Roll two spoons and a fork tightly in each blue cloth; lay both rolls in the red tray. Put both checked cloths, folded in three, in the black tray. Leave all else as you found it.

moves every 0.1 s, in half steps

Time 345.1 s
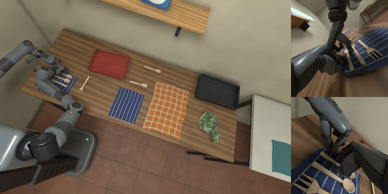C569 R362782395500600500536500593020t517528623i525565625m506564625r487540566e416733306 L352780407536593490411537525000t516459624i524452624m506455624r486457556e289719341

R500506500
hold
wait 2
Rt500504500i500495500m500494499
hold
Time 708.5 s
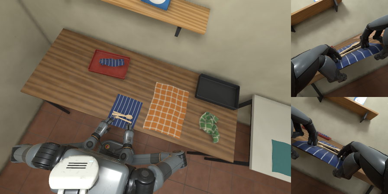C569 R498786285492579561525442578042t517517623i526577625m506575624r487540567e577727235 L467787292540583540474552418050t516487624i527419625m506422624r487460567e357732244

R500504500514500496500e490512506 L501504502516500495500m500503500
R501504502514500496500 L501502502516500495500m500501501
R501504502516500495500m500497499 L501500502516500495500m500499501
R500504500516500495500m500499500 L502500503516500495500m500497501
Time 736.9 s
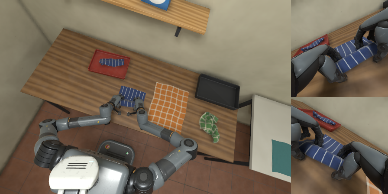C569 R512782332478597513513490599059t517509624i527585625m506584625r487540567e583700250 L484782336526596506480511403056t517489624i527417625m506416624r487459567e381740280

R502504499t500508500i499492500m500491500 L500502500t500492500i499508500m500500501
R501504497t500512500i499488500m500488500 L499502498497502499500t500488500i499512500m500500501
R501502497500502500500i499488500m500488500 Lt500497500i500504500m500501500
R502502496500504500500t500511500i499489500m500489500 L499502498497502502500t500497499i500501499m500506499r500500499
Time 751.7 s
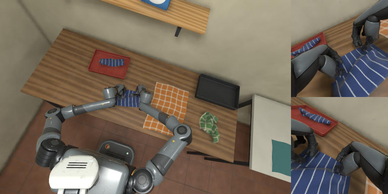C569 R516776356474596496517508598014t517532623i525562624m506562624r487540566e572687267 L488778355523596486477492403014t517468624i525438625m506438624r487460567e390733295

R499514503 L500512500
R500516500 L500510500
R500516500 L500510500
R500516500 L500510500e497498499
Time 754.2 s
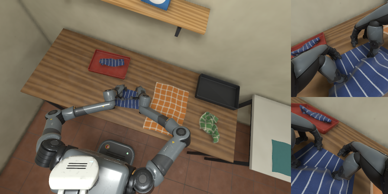C569 R516782354475597501516503599064t516509624i527584624m506595624r487540566e573694265 L488782355524597492477497403063t517491624i527416625m506407624r487460567e390735293

R496508493498500501500m500488501e500502500 Lm500508501
R496508493m500488501e500502500 Lm500509501
R496508490498500501500m500489500 L499506498500500500500m500509500
Rm500491500 Lm500508500
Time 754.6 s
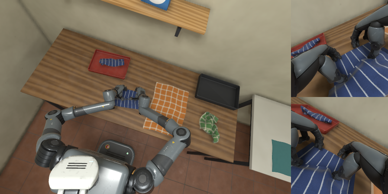C569 R515782354475597502516502599059t516509624i527584624m506586625r487540566e573694264 L488782356525597493476499403060t517491624i527416625m506413625r487460567e389735293

R499508494m500493500 Lt500497500i500502500m500501500
Rm500495500 Lt500493500i500505500m500501500r500500497
R500506496 Lt500493500
Lr500500497
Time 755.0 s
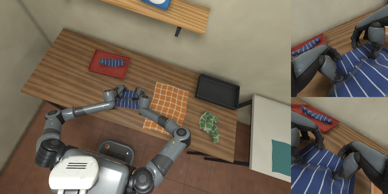C569 R515782353474597502516503599056t516510624i527584624m506581625r487540566e574694264 L488782355525597493476499403051t517485624i527420625m506415624r487460564e389735293

Rm500499500 Li500503500m500502500r500500497
Lm500503500r500499498
hold
R499506494m500500499 L498504497r500500501
R497506488m500501500 L497504492r500500502
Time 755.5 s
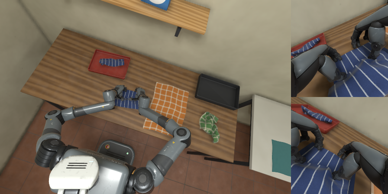C569 R515782353474597502516503599057t516510624i527584624m506582624r487540566e574694264 L488782355525597493476499403048t517484624i526423625m506416624r487459562e389735293

R496506482m500501500 L496504486
R495504477 L495504480t500507500i501493500m500500501r500500504
R494506475 L495504480
R494506475 L493504481
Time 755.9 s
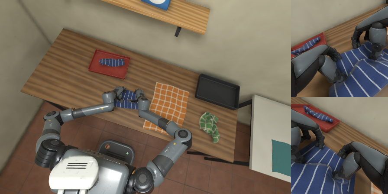C569 R514782348474597502516503599058t516510624i527584624m506584624r487540566e575695262 L487782351525597493476499403057t517489624i527417625m506415625r487459566e388736291

R495506477 L493506481
R492506476m500499501 L495506480m500502500
R492506476 L495506480
R494506475m500499501 L495506480m500503499
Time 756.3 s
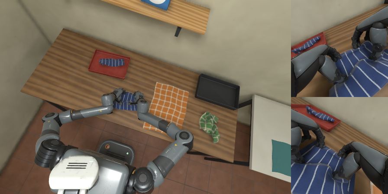C569 R512782345474597502517503599058t517510624i527584624m506585625r487540566e577696260 L486782348525597493476499403059t517491624i527416625m506414625r487459567e385736289

R494506475 L495506480
R494506475e506496494 L495506480m500503500
R494506478 L494504483
R495506480 L495504484
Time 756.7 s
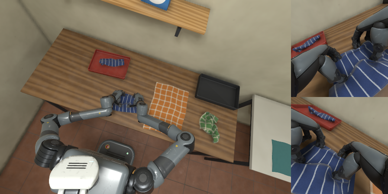C569 R511782340475597502516502599058t517510624i527584624m506585625r487540566e579695258 L485782344525597493476499403058t517491624i527416625m506416624r487459567e384737287

R498508485m500497500 L496504490
R498508489 L497504492
hold
Rm500497500
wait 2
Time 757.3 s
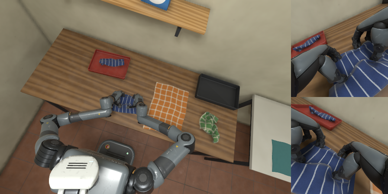C569 R511782339475597502516502599058t517510624i527584624m506585624r487540566e579696257 L484782342525597493476499403058t517491624i527416625m506416624r487459567e383737286

R500502496m500497500 L499500498e499494506
R500496496 L499494498
R499488498m500497500 L500486500
R499480498m500500501 L501480502m500499500
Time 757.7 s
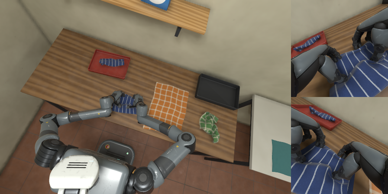C569 R511780338474597501516503599057t517510624i527584624m506582625r487540566e579695257 L484780342524597492476498403057t517491624i527416625m506418625r487459567e382736287

R499476498m500502500 L500476500
R500478500 L500478500
R500488500 L500486500m500499500
hold
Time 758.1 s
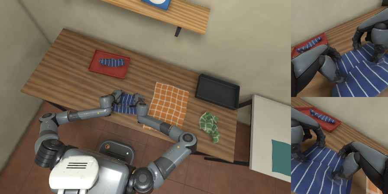C569 R511777338474597501517504599058t517510624i527584624m506584625r487540566e580692257 L484777342525597492476498403058t517491624i527416625m506416625r487459567e382735288

R500500500
hold
R500498500t500502500i500497501m500497500 Lt500497500i500503500m500503500
R501494502494500501500t500508500i499491501m500492500 L500494500494500501500t500492500i499508500m500508500
R501490502489502505500t500511500i499488500m500488500 L502490499487500501500t500488500i499512500m500512500
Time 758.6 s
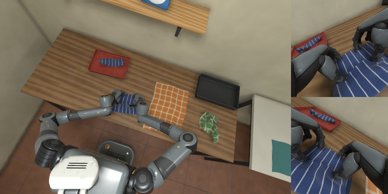C569 R511776338473596498517507598049t517514624i526578625m506579625r487540566e580691257 L484776342524596489477495403049t517486624i526421625m506421625r487459567e382735289

R500490504483504506500t500511500i499490500m500489500 L503490501480500503500t500489500i499511500m500511500
R502494503477504505500t500503500m500495500e484460527 L502492503477500505500t500498500i500501500m500501500
R500494504475502506500t500503500m500497500 L502494503474502504500t501495499i500503499m500503499r500500497e517484527
R500496504474502507500i500498500 L502496503474502504500t500498500i500502500m500502500r500501500
